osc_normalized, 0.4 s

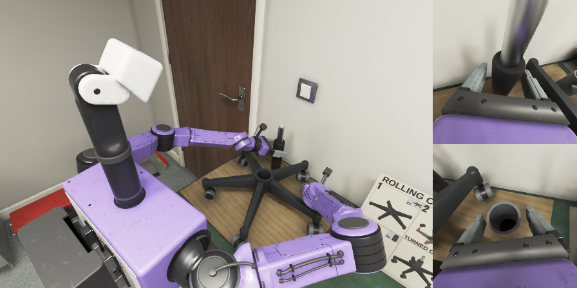R 690 -210 94, 73 23 -64, 31 -95 0, 88. L 778 22 134, 77 -49 -41, -54 -84 0, 75. Base. Camera -94 -414 904, 57 55 -62, 68 -74 -3

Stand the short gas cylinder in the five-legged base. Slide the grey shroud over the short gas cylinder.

[0.003, 0.002, -0.003, 0.000, 0.000, 0.000, -0.14, -0.004, 0.002, -0.001, 0.000, 0.000, 0.000, 0.10, 0.000, 0.000, 0.000]
